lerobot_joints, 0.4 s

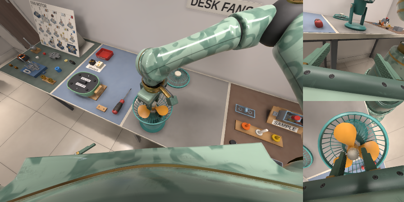R joints 98 16 -107 116 112 -88 76, 332 -22 210, 0 0 -100, -77 64 0, 38. L joints -37 25 4 80 162 -87 63, 162 256 10, 55 -84 -7, -84 -54 -4, 110. Torso joints 407. Base. Camera 110 -4 626, 49 -3 -87, -6 -100 0
{"right_j1.pos": 97.9, "right_j2.pos": 15.9, "right_j3.pos": -106.8, "right_j4.pos": 116.3, "right_j5.pos": 112.2, "right_j6.pos": -88.2, "right_j7.pos": 75.9, "right_grip.pos": 35, "left_j1.pos": -37.1, "left_j2.pos": 25.4, "left_j3.pos": 4.0, "left_j4.pos": 79.6, "left_j5.pos": 162.2, "left_j6.pos": -86.9, "left_j7.pos": 63.3, "left_grip.pos": 100, "t1.pos": 406.6, "forward.pos": 0.0, "left.pos": 0.0, "turn_left.pos": 0.0}

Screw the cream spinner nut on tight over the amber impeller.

{"right_j1.pos": 92.2, "right_j2.pos": 17.1, "right_j3.pos": -101.3, "right_j4.pos": 116.2, "right_j5.pos": 111.9, "right_j6.pos": -96.0, "right_j7.pos": 29.9, "right_grip.pos": 35, "left_j1.pos": -37.1, "left_j2.pos": 25.4, "left_j3.pos": 4.0, "left_j4.pos": 79.6, "left_j5.pos": 162.2, "left_j6.pos": -86.8, "left_j7.pos": 63.3, "left_grip.pos": 100, "t1.pos": 406.7, "forward.pos": 0.0, "left.pos": 0.1, "turn_left.pos": 0.0}
